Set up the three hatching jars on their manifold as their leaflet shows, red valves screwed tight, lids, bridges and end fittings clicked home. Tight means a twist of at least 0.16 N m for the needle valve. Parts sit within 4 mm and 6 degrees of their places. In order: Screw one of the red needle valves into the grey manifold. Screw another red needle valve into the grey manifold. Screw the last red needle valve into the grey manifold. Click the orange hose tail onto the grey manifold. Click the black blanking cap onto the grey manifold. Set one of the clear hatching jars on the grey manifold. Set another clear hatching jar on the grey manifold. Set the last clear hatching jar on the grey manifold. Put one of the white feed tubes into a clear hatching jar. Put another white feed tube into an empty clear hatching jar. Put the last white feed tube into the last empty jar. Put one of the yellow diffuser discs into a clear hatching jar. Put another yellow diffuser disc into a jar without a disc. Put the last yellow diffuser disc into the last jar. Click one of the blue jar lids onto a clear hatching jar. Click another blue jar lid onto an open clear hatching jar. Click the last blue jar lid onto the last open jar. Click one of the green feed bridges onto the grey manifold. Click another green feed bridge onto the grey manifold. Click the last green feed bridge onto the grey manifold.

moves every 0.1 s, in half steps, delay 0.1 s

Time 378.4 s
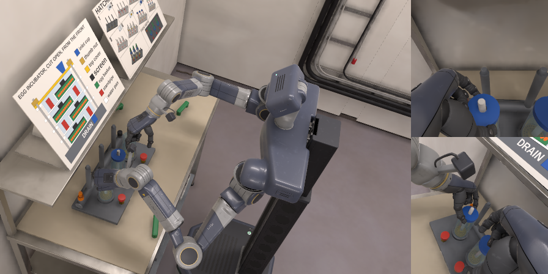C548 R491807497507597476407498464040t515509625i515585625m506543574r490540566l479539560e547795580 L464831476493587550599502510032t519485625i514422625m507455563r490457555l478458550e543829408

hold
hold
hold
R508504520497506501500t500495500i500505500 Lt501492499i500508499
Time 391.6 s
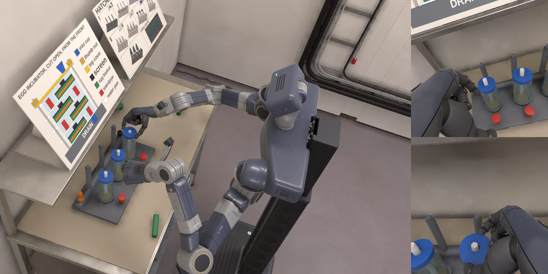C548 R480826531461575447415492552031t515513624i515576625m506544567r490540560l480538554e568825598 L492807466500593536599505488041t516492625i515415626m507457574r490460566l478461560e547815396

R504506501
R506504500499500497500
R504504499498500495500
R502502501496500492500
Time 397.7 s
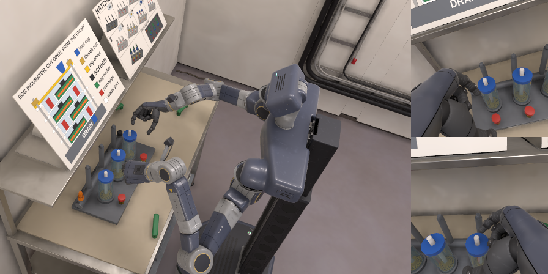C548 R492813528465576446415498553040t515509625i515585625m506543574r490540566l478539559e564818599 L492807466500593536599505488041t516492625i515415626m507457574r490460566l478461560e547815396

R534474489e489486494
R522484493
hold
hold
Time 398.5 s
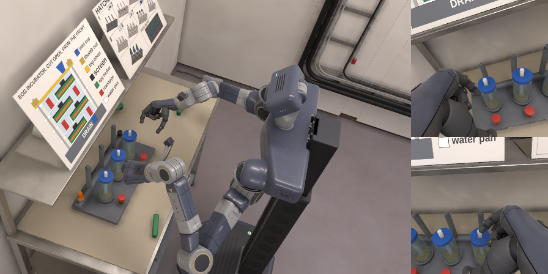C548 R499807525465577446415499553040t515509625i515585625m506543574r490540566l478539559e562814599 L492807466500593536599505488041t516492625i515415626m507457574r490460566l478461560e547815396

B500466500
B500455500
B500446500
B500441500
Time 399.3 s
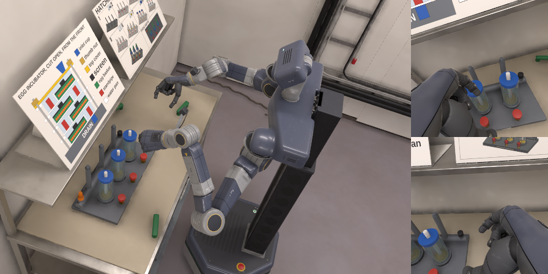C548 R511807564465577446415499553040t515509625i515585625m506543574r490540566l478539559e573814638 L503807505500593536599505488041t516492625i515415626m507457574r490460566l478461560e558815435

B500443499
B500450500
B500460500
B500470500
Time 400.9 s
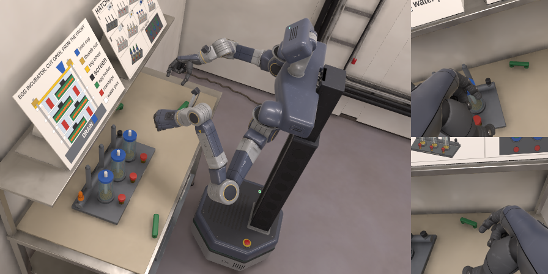C548 R521807597465577446415499553040t515509625i515585625m506543574r490540566l478539559e583814670 L513811530500592539599505489028t516483625i515425626m507457574r490460566l478461560e575822466

L503544414507496498500t500497500i500502500m499500500r500500501l501500500e566548498
L504546412509496499500e565544502
L504546410509496499500t500497500i500503500r500499500e557540507
L504546410509496499500t499500500i499500500e545534512
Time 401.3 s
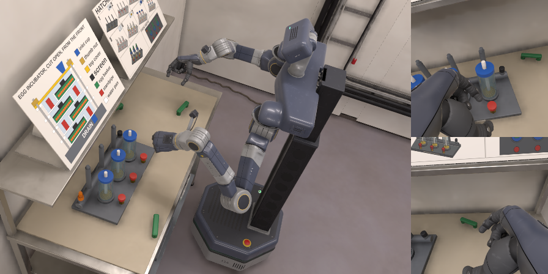C548 R521807597465577446415499553040t515509625i515585625m506543574r490540566l478539559e583814670 L513820512500589545600504492022t515479624i516428625m506457574r490460566l479461560e589833466

L504544412509498499500e536526511
L504544412507498498500t500501500e531518509
L504544412507496498500i500499500e523512506
L504546410509496499500e518506502
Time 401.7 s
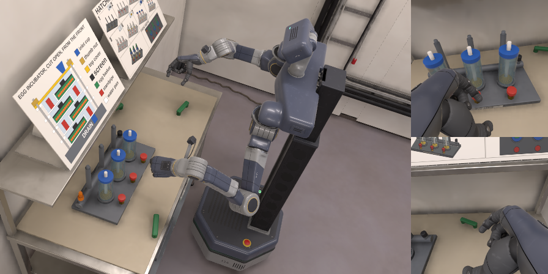C548 R521807597465577446415499553040t515509625i515585625m506543574r490540566l478539559e583814670 L514830493500586551600504494022t515479624i515428625m506457574r490459566l479461560e598839468

L504546410509496499500
L504544412509496499500
L504544412507496498500
L504544412507496498500
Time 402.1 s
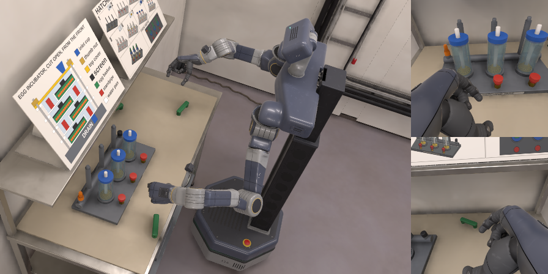C548 R521807597465577446415499553040t515509625i515585625m506543574r490540566l478539559e583814671 L514841473499582557600503497022t515479624i515427626m506457574r490459566l479461560e601840469

L503544414507498498500
L502540422506498500500e488472481
L503534433506496500500
L506526447
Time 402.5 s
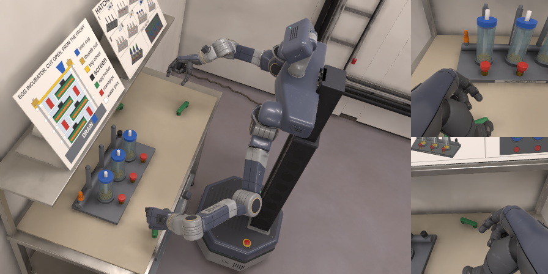C548 R521807597465577446415499553040t515509625i515585625m506543574r490540566l478539559e583814671 L514850454499578562600502499022t515479624i515427626m506457574r490459566l479461560e599835465

L504516465503498499500
L502506484
hold
L504498501
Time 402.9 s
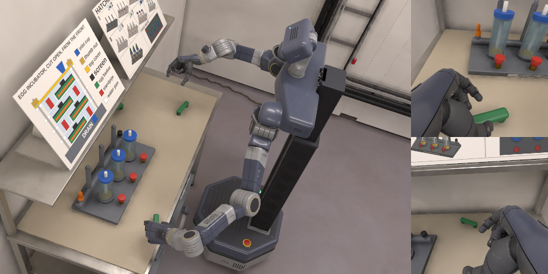C548 R521807597465577446415499553040t515509625i515585625m506543574r490540566l478539559e583814671 L515855446498576565600502501022t515479624i515427626m506457574r490459566l479461560e596831463

hold
hold
L502498501
L502510505t500495500i500505500
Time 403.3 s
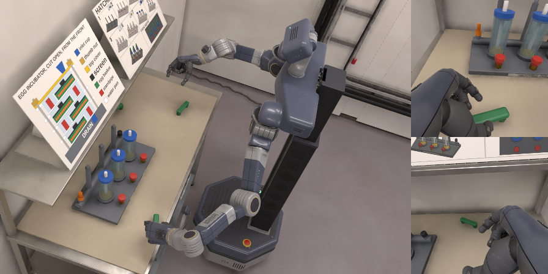C548 R521807597465577446415499553040t515509625i515585625m506543574r490540566l478539559e583814671 L515855446498577564600502501022t515479624i515427626m506457574r490459566l479461560e596832463

L502530511
L503540516t500495500i500505500
L501534515t500496500i500506500
L502522511t500496500
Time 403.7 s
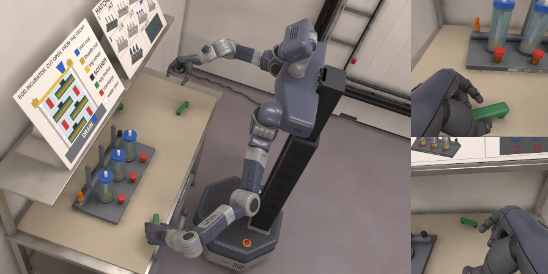C548 R521807597465577446415499553040t515509625i515585625m506543574r490540566l478539559e583814671 L515861448498577564600502501015t515474624i516432626m506457574r490459566l479461560e597835465

L502510505t500496500i500506500
L502500501499500502500t500496500i500506500
Lt500500499i500503499r500501501
Lt500493498i501508497m501500499r500500499l500500499
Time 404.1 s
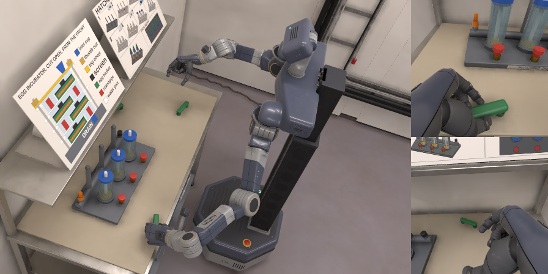C548 R521807597465577446415499553040t515509625i515585625m506543574r490540566l478539559e583814671 L515863449498577564600502501010t515471625i515437626m506457574r490459565l479461560e597836466

Lt501488496i502512495m501500497r500500497l500500497
hold
Li501510497m500500497r500500497l501500497
Lm500500497r500500497l501500498
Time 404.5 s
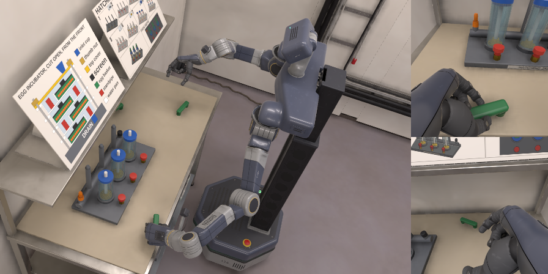C548 R521807597465577446415499553040t515509625i515585625m506543574r490540566l478539559e583814671 L515863449498577564600502501008t516471624i516439625m507456572r490459563l479461557e597836466

Lm500500497l501500498
Lt500489497m500500497r500500497l500500498
Li502511497l501501499
hold
hold
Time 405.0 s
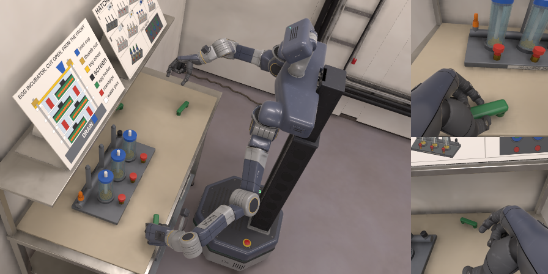C548 R521807597465577446415499553040t515509625i515585625m506543574r490540566l478539559e583814671 L515863449498577564600502501008t515470624i515438625m507456568r490460559l479461554e597836466

Ll501501500
hold
Lt501489497
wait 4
L504480501
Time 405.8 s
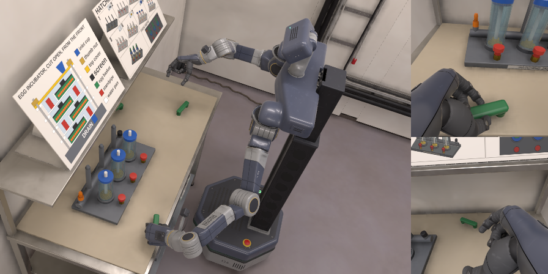C548 R521807597465577446415499553040t515509625i515585625m506543574r490540566l478539559e583814671 L515863449498577564600502501008t515470624i516438625m507456568r490460559l480462554e597836466

L501460503
L493454508500494500500
L484456515500486500500e509502499
L470452523502478501500
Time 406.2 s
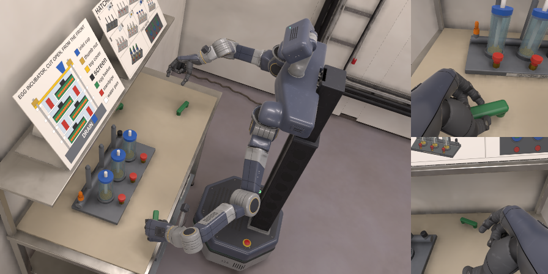C548 R521807597465577446415499553040t515509625i515585625m506543574r490540566l478539559e583814671 L513856450496577564600502504008t515470624i516438625m507456568r490460559l480462554e597835466

L460444528501472503500
L454440533499466502500
L453438536500464500500
L452436538502464501500
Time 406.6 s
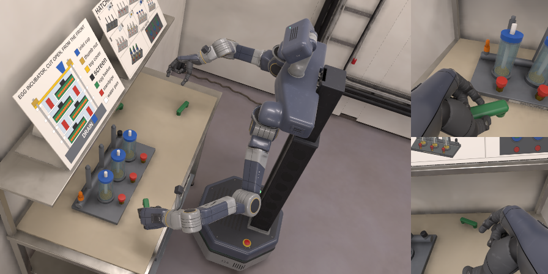C548 R521807597465577446415499553040t515509625i515585625m506543574r490540566l478539559e583814671 L503844456481577561597503526008t515470624i516438625m507456567r490460559l480462554e598838467

L451436538501464503500
L451436536501464503500e482488496
L453436536501464503500e478480490
L455436537501464503500
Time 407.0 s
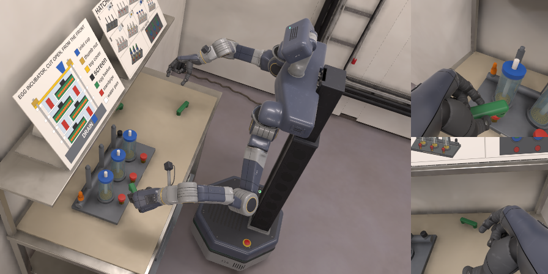C548 R520807597465577446415499553040t515509625i515585625m506543574r490540566l478539559e583814671 L492831463465576555586503551008t515470624i516438625m507456567r490460559l480462554e596837468

L456438535501464503500
L456440535502464501500
L456444533500464500500
L457456531500466500500
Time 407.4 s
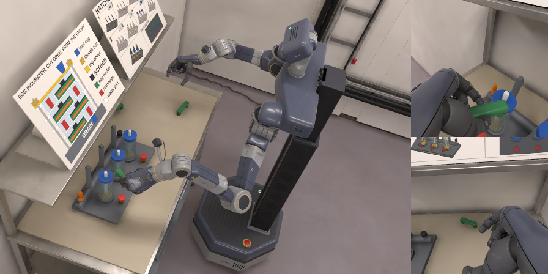C548 R521807597465577446415499553040t515509625i515585625m506543574r490540566l478539559e583814670 L481818470451575544569503572008t515470624i516438625m507456567r490460559l480462554e587832466

L454468528500466500500
L446482525500466500500e438466514
L440492525500466500500e435466521
L443500524500468500500e437470528
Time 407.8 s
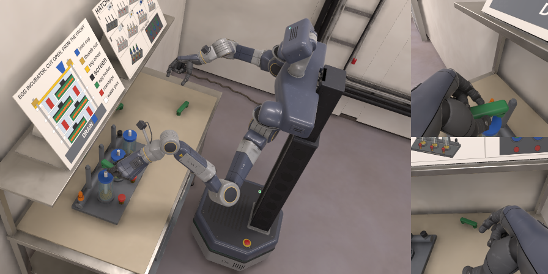C548 R521807597465577446415499553040t515509625i515585625m506543574r490540566l478539559e583814670 L469812475442576530549503587008t515470624i516438625m507456567r490460559l480462554e574824467

L447506524498470499500
L460508518498478499500
L474508512499486502500
L490504505499492502500
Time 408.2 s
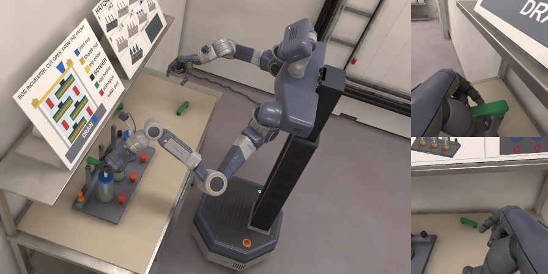C548 R520807597465577446415499553040t515509625i515585625m506543574r490540566l478539559e583814670 L457814479438576518532504595008t515470624i516438625m507456567r490460559l480462554e562819474

L499500502
hold
hold
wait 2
L502504501503496499500
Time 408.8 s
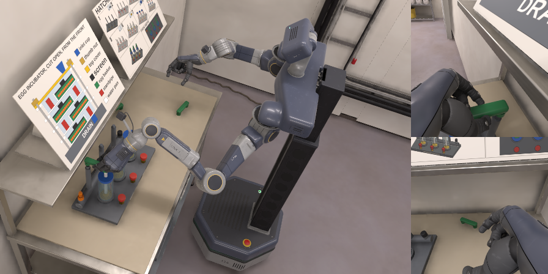C548 R521807597465577446415499553040t515509625i515585625m506543574r490540566l478539559e583814670 L456815479437576516529504595008t515470624i516438625m507456567r490460559l480462554e561819475

L502510501503494497500
L502510501
L502508501500498500500
L502506501
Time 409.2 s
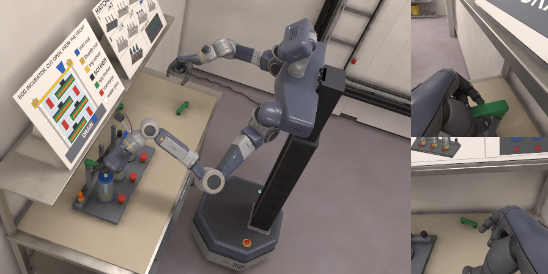C548 R520807597465577446415499553040t515509625i515585625m506543574r490540566l478539559e583814671 L456817479438577516527502596008t515470624i516438625m507456567r490460559l480462554e560819476

L504506501
L504508501
L504508501
L502506501
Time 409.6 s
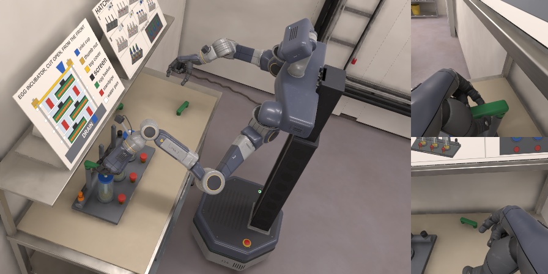C548 R521807597465577446415499553040t515509625i515585625m506543574r490540566l478539559e583814670 L456819479437577515526502596008t515470624i516438625m507456567r490460559l480462554e561820476

L502506501
hold
hold
hold
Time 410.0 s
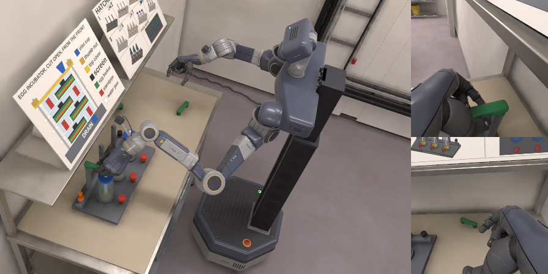C548 R521807597465577446415499553040t515509625i515585625m506543574r490540566l478539559e583814670 L456820479437576515526502596008t515470624i516438625m507456567r490460559l480462554e561821476

L503502503t500496500i500505499m499500506r500500506l499499505
L503504503500502500500t501489497i502512496m500500504r500500504l499498503
L502506501498502499500t501480494i503520492m500499500r500499501l500498500
L502508501498502499500t502474490i504527488m500500497r500500497l501499497
